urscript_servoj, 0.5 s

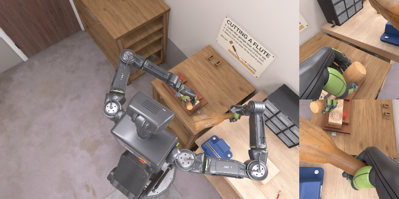R joints 94 66 -83 98 103 -90 -9, 427 -324 1074, -38 -19 -90, 64 66 -41, 0, tips 14 49 119, 21 44 123, 3 45 123, -12 47 122, -28 48 108. L joints 96 28 -110 107 88 -28 36, 411 -59 984, -28 -26 -92, -63 77 -3, 32, tips 15 -22 124, 22 -69 125, 4 -68 125, -12 -65 121, -27 -66 109. Torso joints 464. Base. Camera -173 -203 2278, 33 26 -91, 59 -81 -2
servoj([1.6471, 1.1492, -1.4412, 1.7020, 1.7910, -1.5634, -0.1525]) # right
rq_move(255) # right
set_thumb([0.014, 0.049, 0.119]) # right
set_index([0.021, 0.044, 0.123]) # right
set_middle([0.003, 0.045, 0.123]) # right
set_ring([-0.012, 0.047, 0.122]) # right
set_little([-0.028, 0.048, 0.108]) # right
servoj([1.6751, 0.4913, -1.9144, 1.8683, 1.5375, -0.4931, 0.6249]) # left
rq_move(170) # left
set_thumb([0.015, -0.022, 0.124]) # left
set_index([0.022, -0.069, 0.125]) # left
set_middle([0.004, -0.068, 0.125]) # left
set_ring([-0.012, -0.065, 0.121]) # left
set_little([-0.027, -0.066, 0.109]) # left
set_torso([0.464])
set_base([0.000, 0.000, 0.0000])

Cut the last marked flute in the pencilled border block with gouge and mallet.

servoj([1.6460, 1.1457, -1.4376, 1.6833, 1.8142, -1.5710, -0.1616]) # right
set_thumb([0.023, 0.079, 0.101]) # right
set_index([0.017, 0.012, 0.099]) # right
set_middle([0.005, 0.036, 0.117]) # right
set_little([-0.027, 0.047, 0.108]) # right
servoj([1.6944, 0.4932, -1.9269, 1.8787, 1.5450, -0.4859, 0.6314]) # left
rq_move(210) # left
set_thumb([0.018, -0.059, 0.110]) # left
set_index([0.021, -0.048, 0.118]) # left
set_middle([0.004, -0.058, 0.121]) # left
set_ring([-0.012, -0.060, 0.120]) # left
set_little([-0.028, -0.066, 0.109]) # left
set_base([0.000, 0.000, 0.0005])
